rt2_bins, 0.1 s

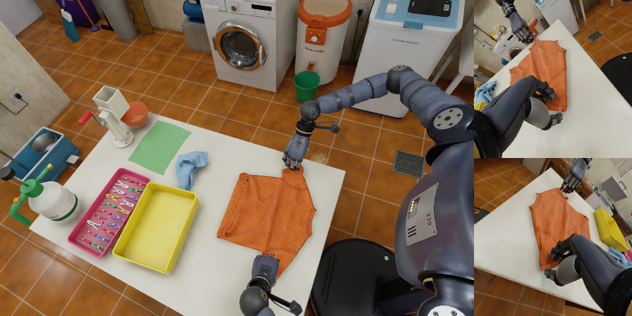R 445 -238 913, 0 0 -100, 14 99 0, 22, tips 15 28 124, 21 65 125, 4 65 125, -12 63 121, -28 65 109. L 420 190 913, -1 0 -100, -7 100 0, 33, tips 15 -22 124, 21 -70 125, 4 -70 125, -13 -69 121, -28 -71 109. Base. Camera 357 332 1879, 29 -45 -84, -92 -36 -12

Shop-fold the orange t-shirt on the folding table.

0 132 132 134 129 128 118 180 128 128 128 128 128 128 128 128 128 128 128 128 129 129 128 132 125 134 128 128 138 179 128 127 128 128 128 128 128 128 128 128 128 128 128 128 128 128 128 128
